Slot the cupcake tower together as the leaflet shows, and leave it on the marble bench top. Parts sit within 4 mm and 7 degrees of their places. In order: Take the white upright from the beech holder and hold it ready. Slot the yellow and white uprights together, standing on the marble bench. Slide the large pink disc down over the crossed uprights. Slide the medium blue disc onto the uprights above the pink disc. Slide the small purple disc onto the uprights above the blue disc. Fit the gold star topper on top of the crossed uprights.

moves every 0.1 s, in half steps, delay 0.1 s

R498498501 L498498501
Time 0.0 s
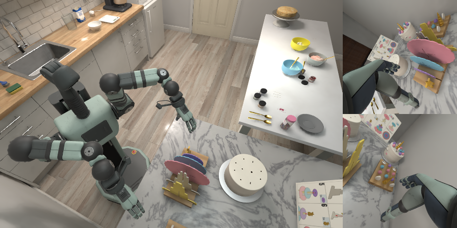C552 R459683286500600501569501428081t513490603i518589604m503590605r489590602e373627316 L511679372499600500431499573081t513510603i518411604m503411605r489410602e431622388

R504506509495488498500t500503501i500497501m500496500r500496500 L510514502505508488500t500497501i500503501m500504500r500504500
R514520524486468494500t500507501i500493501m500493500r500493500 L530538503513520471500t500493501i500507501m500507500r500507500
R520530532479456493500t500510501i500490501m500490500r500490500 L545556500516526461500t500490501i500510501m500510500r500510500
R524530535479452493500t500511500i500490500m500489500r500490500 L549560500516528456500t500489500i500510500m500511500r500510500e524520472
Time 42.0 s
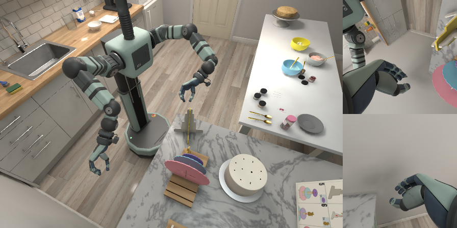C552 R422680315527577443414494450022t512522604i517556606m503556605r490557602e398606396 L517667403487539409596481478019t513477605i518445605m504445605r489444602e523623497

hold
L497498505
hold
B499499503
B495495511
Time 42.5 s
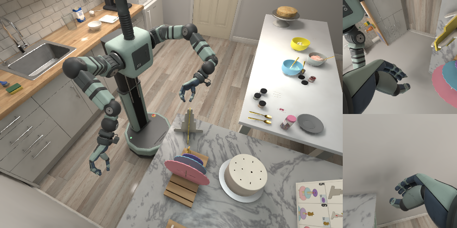C552 R423680315527577443414493450022t512522604i517556606m503556605r490557602e398606396 L517667403487539409596481478019t513477605i518445605m504445605r489444602e523623497

B489489524
B483483537
B478478548
B473474558
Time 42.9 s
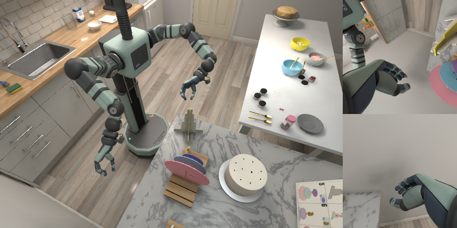C552 R430680315531577445417493444022t512522604i517556606m503556605r490557602e399606394 L519667408493539408597481484019t513477605i518445605m504445605r489444602e518623503

B470470566
B468467572
B467464576
B466464578
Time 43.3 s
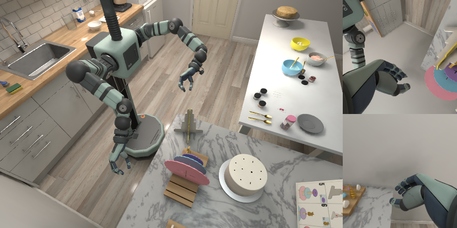C552 R449680317541577452429494430022t512522604i517556606m503556605r490557602e404606389 L518667425510539408598481503019t513477605i518445605m504445605r489444602e500623518

B466464578
B467465575
B469467570
B472471563
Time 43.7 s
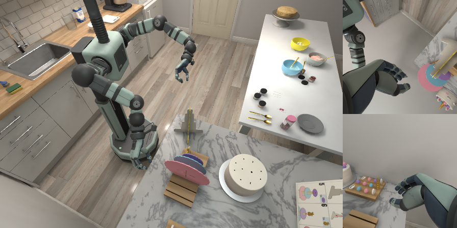C552 R471680323551577462447494415022t512522604i517556606m503556605r490557602e412606383 L514667445531539413595481525019t513477605i518445605m504445605r489444602e475623531

B476476555
B481480545
B486485533
B491491520
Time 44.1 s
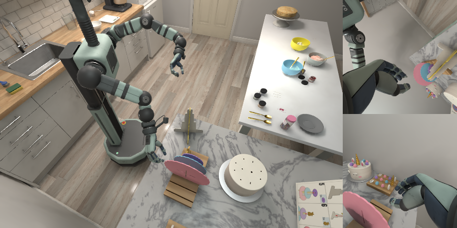C552 R487680331556577471462494408022t512522604i517556606m503556605r490557602e419606381 L508667458545539419589481541019t513477605i518445605m504445605r489444602e456623537

hold
hold
hold
hold
